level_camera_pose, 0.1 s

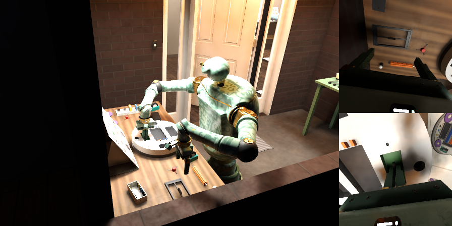R -134 956 1394, 0 100 0, -93 0 -37, 5. L 85 838 991, -1 100 -1, -28 1 96, 110. Base. Camera 1022, 1 49 87, 100 -3 0
R466739599500600500407500463005 L521710498499600499472501596110 B500500500

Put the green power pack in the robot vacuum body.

R467739599500600501407500463000
